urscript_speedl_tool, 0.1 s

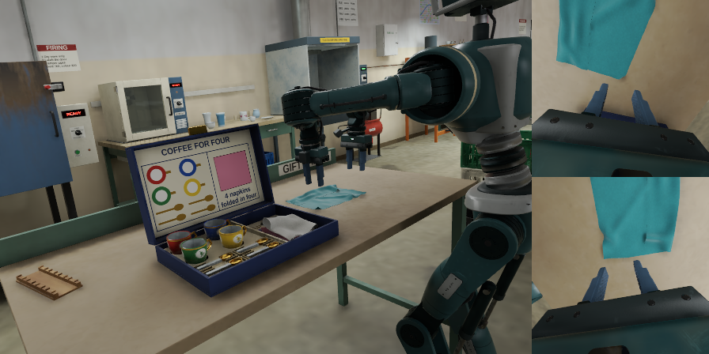R 308 344 1422, -6 100 -4, -65 -1 76, 46. L 133 345 1268, 5 100 4, 67 0 -74, 43. Base. Camera 449, -2 24 97, 100 10 0

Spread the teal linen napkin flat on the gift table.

speedl(in_tool([-0.004, 0.000, 0.013, -0.03, -0.09, 0.51]), a=5) # right
rq_move(148) # right
speedl(in_tool([0.004, 0.000, 0.010, 0.04, -0.09, -0.46]), a=5) # left
rq_move(186) # left
set_base([0.000, 0.000, 0.00])
